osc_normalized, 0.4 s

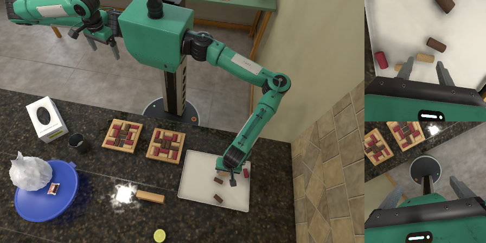R 355 -98 435, 0 0 -100, -10 -99 0, 110. L 543 551 51, 2 0 -100, 17 -99 0, 53. Base. Camera 886 453 1049, -47 -17 -87, -36 93 0

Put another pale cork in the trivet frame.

[0.000, 0.000, 0.000, 0.000, 0.000, 0.000, -1.00, 0.002, -0.005, -0.046, 0.000, 0.000, 0.000, 0.03, 0.000, 0.000, 0.000]
